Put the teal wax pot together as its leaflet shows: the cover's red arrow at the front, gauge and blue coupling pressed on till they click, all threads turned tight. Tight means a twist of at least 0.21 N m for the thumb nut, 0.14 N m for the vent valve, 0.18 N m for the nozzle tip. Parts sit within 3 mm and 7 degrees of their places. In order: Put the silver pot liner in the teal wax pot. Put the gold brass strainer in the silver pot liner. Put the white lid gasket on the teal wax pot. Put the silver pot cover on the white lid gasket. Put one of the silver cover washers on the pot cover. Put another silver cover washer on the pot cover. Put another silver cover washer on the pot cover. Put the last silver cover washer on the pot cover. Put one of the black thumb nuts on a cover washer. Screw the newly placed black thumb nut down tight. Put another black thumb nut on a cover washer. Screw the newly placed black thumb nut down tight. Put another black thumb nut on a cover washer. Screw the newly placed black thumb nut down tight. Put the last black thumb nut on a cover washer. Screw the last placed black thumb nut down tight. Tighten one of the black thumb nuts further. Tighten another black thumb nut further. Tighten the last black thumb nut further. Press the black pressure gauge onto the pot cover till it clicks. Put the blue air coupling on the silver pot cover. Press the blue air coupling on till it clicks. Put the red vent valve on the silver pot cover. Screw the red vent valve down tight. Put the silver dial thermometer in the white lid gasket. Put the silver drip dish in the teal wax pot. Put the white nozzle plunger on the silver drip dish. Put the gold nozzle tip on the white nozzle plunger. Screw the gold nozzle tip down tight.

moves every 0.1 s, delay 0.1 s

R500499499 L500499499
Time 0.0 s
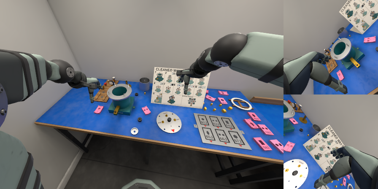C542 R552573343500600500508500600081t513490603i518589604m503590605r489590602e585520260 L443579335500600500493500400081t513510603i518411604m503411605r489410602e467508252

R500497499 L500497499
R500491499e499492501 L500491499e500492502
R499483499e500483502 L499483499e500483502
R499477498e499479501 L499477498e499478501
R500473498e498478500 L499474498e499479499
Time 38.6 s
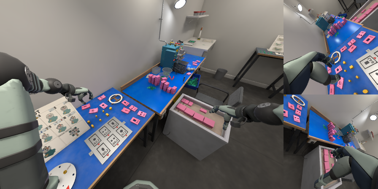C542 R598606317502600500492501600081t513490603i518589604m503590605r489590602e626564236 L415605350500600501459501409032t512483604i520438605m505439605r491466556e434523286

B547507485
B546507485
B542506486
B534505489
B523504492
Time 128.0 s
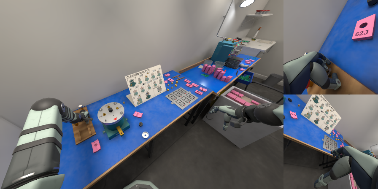C542 R598607316501600499492501600081t513490603i518589604m503590605r489590602e626564232 L388673359499600503526503403018t514482590i514440591m505463562r491466555e415569301

Lt501497500i501505500
Lt501497500i501505500
Li501505500
Lt500497500i500505500
Lt500497500i500505500
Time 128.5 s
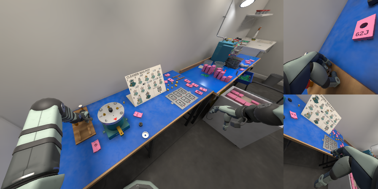C542 R598607316502600499492501600081t513490603i518589604m503590605r489590602e626564232 L387673359499600503526503403010t514478590i515447591m505463562r491466555e415569301

Lt500496500i500505500
Li500505500
Lt500497501i500504501
Lt500497501i500504501
Lt500497500i500504500
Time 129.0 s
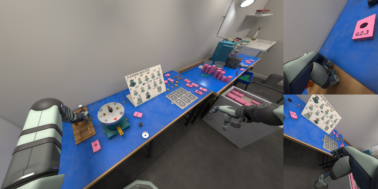C542 R598607316502600499492501600081t513490603i518589604m503590605r489590602e626564232 L388673359499600503526503403003t514474590i516453591m505463562r491466555e415569301

Lt500496500
Lt500496500
Lt500496500i500501500
Lt500496500
Lt500496500
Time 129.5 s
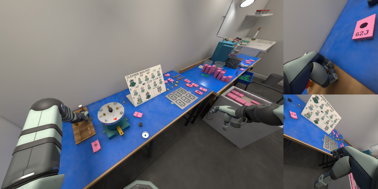C542 R598607316501600499492501600081t513490603i518589604m503590605r489590602e626564232 L388673359499600503526503403000t514469590i516457591m505463562r491466555e415569301

Lt500496500
Lt500496500
Lt501500500i500501500
Lt501498499i501503499m500500498r500500498
Lm500500497
Lr500500497
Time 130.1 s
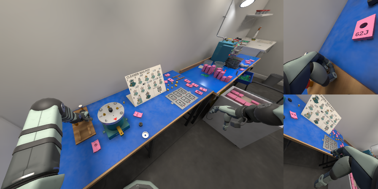C542 R598607316501600499492501600081t513490603i518589604m503590605r489590602e626564232 L387673359499600503526503403000t514466590i516457591m505463562r491466555e415569301

Lm500500497
Lm500500497r500500498
Lr500500498
L500496498t500502500i499498500m500501500r500500499
L500491498t499510501i498489501m500500503r500500502
L500486500t500515500i498482500m500500505r500500504
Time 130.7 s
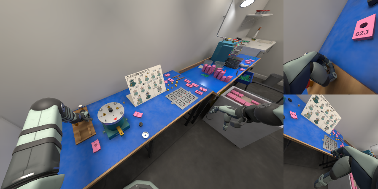C542 R598607316502600499492501600081t513490603i518589604m503590605r489590602e626564232 L388673359499600503526503403000t514467590i517457591m505463557r491466551e415568300

L501484499t500515501i498483500m500500502r500500504
L500484499t500510501m500500503
L500487499t500504500i499496500
L500493499
hold
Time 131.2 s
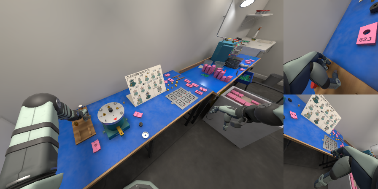C542 R598607316502600499492501600081t513490603i518589604m503590605r489590602e626564232 L388666359499600503526503404019t514483591i514438591m505464562r491466555e415562299

hold
L500492499
L499483497500501500500
L498475493500505500500
L498471488500509500500
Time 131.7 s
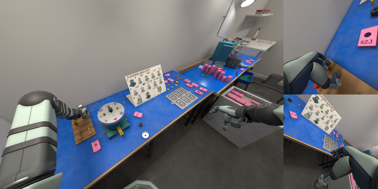C542 R598607316502600499492501600081t513490603i518589604m503590605r489590602e626564232 L388662358499600503526503403019t514483591i514438592m505464562r491466555e415558298

L496470482500513500500
L494472478500516500500
L494474476499518499500
L494475476499518499500
L494474476499518500500
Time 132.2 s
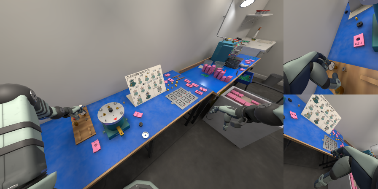C542 R598607316502600499492501600081t513490603i518589604m503590605r489590602e626564232 L385646349500600503500503400019t514483591i514438592m505464562r491466555e410545290

L494474476499518500500
L494473476499518500500
L494474476500518500500
L494474476500518500500
L494474476499518499500
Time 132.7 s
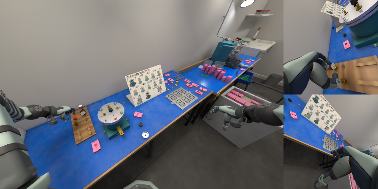C542 R598607316502600499492501600081t513490603i518589604m503590605r489590602e626564232 L382631336500600502466502406019t514483591i514438592m505464562r491466555e405538281

L494474476499518499500
L493474476499518500500
L494474476499518500500
L495474476499517500500
L495474477500517500500
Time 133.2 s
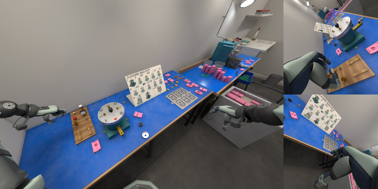C542 R599607316502600499492501600081t513490603i518589604m503590605r489590602e626564232 L379617323501600501436501423019t514483591i514438592m505464562r491466555e401533273

L495476479500516500500
L496483484499511500500
L498489489499507500500
L499494494500504500500
hold
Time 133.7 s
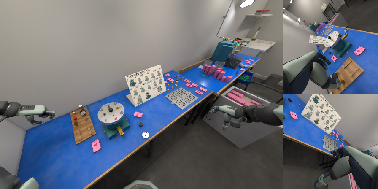C542 R599607316502600499492501600081t513490603i518589604m503590605r489590602e626564233 L377607313500600500419500442019t514483591i514438592m505464562r491466555e398532266

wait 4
L501500499
hold
L501499499
hold
hold
B500501499
B501505491
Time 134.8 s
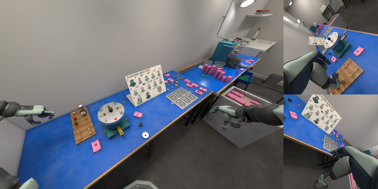C542 R599607316502600499492501600081t513490603i518589604m503590605r489590602e626564232 L377606313500600500418500443019t514483591i514438592m505464562r491466555e397532265

B503512475
B505520458
B507527446
B508531439
L498501499 B509532435
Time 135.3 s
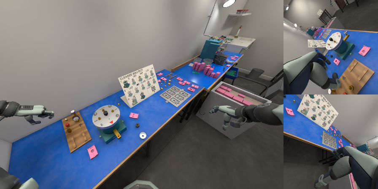C542 R598607317501600499492501600081t513490603i518589604m503590605r489590602e625564233 L377606313500600500418500443019t514483591i514438592m505464562r491466555e396532266

B509530438
B507526447
B505520460
B503511477
hold
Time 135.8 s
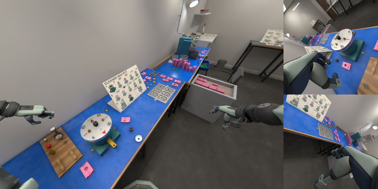C542 R599607316502600499492501600081t513490603i518589604m503590605r489590602e627564232 L377607312500600500418500443019t514483591i514438592m505464562r491466555e398532265

hold
hold
hold
hold
L497507499500501500500
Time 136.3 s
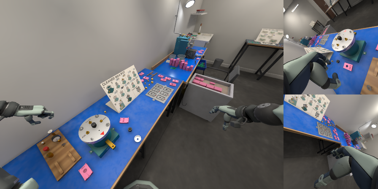C542 R598607316501600499492501600081t513490603i518589604m503590605r489590602e626564233 L377606313500600500418500443019t514483591i514438592m505464562r491466555e397532266

L497515497e494506499
L496526496501502500500e491512501
L495534495502504500500
L492541495501505500500
L491544496501505500500
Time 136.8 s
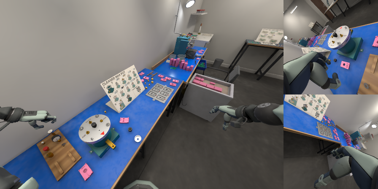C542 R598607316502600499492501600081t513490603i518589604m503590605r489590602e626564233 L375617311500600501416501446019t514483591i514438592m505464562r491466555e394537267

L491545495501504500500
L492544494502504500500
L492543494502504500500
L492543494501504500500
L493542495501504500500
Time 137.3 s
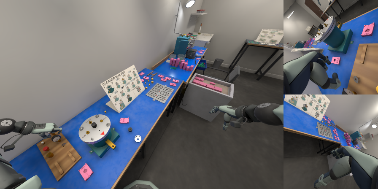C542 R599607316502600499492501600081t513490603i518589604m503590605r489590602e626564232 L370642309501600503411503454019t514483591i514438592m505464562r491466555e385556269

L494540496501503500500
L496536497501502500500
L498530498
L499520499
L500512499
